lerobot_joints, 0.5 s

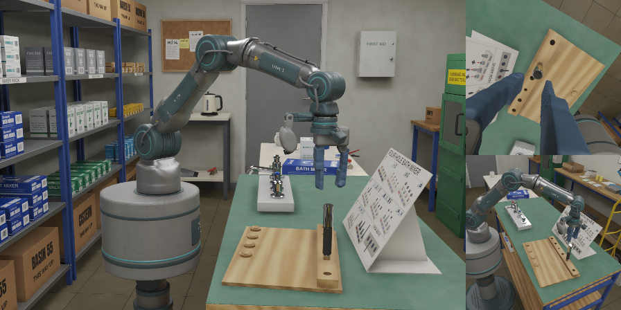R joints 38 39 70 0 71 -136, 545 -408 233, 0 1 -100, -99 -13 0, 36. Torso joints 174. Base. Camera 395 -1672 528, -6 98 -17, 100 6 0
{"j1.pos": 38.5, "j2.pos": 39.3, "j3.pos": 69.9, "j4.pos": 0.2, "j5.pos": 71.0, "j6.pos": -136.2, "grip.pos": 40, "t1.pos": 174.5, "forward.pos": 0.0, "left.pos": 0.0, "turn_left.pos": 0.0}

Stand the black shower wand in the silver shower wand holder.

{"j1.pos": 39.3, "j2.pos": 40.5, "j3.pos": 67.5, "j4.pos": 0.2, "j5.pos": 71.7, "j6.pos": -136.9, "grip.pos": 40, "t1.pos": 174.5, "forward.pos": 0.0, "left.pos": 0.0, "turn_left.pos": 0.0}
